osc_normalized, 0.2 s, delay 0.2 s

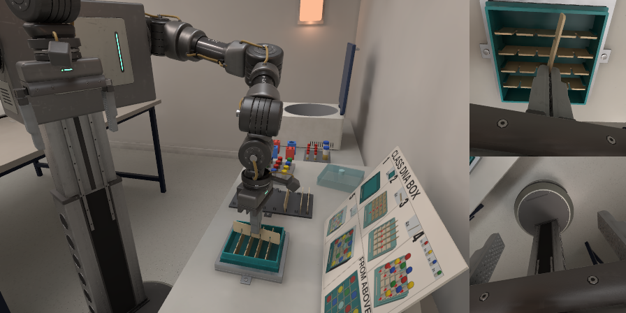R 380 -160 1242, 0 0 -100, -8 -100 0, 110. L 551 130 947, 0 0 -100, 23 -97 0, 1. Base. Camera 895 -341 1391, -60 70 -39, 76 65 -3

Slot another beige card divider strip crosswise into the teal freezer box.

[0.000, 0.000, 0.000, 0.000, 0.000, 0.000, -1.00, 0.006, -0.019, 0.002, 0.000, 0.010, 0.011, 1.00, 0.000, 0.000, 0.000]
